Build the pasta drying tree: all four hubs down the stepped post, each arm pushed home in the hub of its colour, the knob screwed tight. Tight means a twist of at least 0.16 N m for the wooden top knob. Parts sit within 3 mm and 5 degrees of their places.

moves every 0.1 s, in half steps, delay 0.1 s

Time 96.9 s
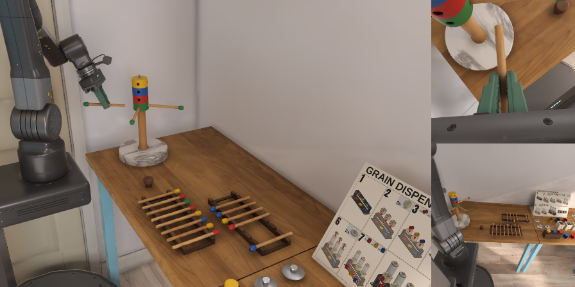C526 R406641617540591498496500400009e365523555

R506510531500502500500
R510518557
R511522573500502500500
R512518562
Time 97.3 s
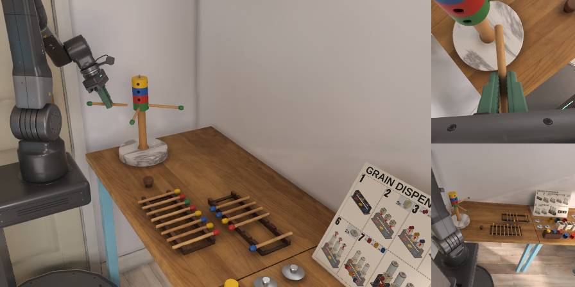C526 R407643625540591498495500400009e365523564

R508512541
R508504517
R509500504
R512500499
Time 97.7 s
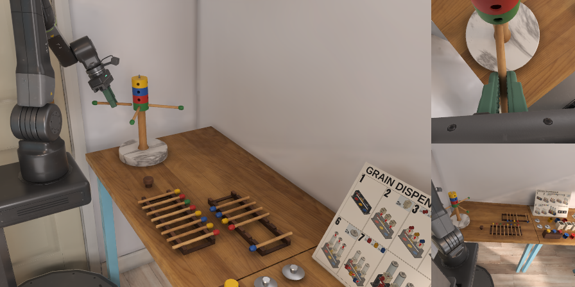C526 R409646633540591498494500400009e366524576

R512500499
R512498499
R510498498
hold
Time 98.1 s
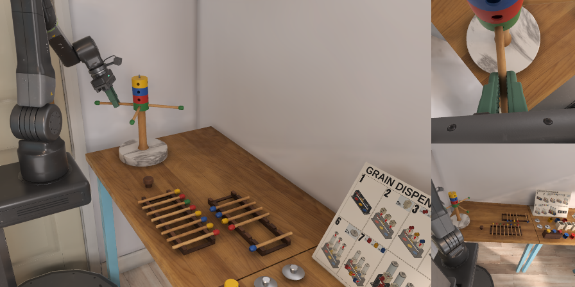C526 R412646633540591498494500400009e367524577

R503500499
hold
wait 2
R505500498
R508500497
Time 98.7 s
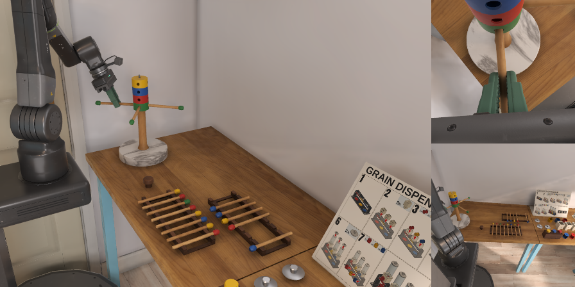C526 R412646633540591498494500400009e367524577

R510498498
R510498498
R512500499
R510500498
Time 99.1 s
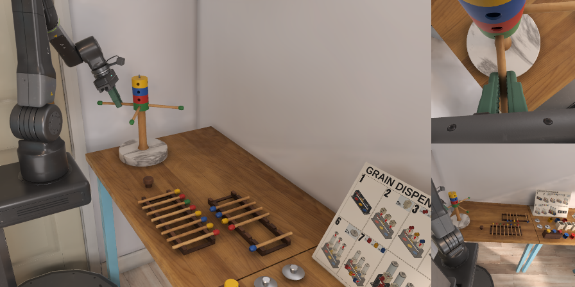C526 R414646633540592498494500400009e368524577

hold
R503500499
hold
hold
R503500499500500500517
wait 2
